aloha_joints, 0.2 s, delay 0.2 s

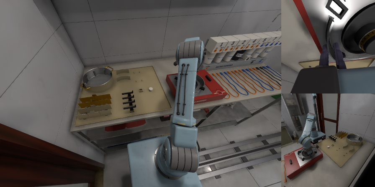R joints 18 49 -24 73 -1 73 26, 597 -317 104, 0 -1 -100, -100 0 0, 14. Torso joints 465. Base. Head -12 51. Camera 15 169 647, 62 -13 -77, -21 -98 0
[0.313, 0.854, -0.412, 1.275, -0.009, 1.268, 0.461, 0.19, 0.465, 0.000, 0.000, 0.000, -0.208, 0.882]

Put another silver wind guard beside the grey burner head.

[0.313, 0.856, -0.414, 1.242, -0.024, 1.306, 0.459, 0.19, 0.465, 0.000, 0.000, 0.000, -0.208, 0.882]
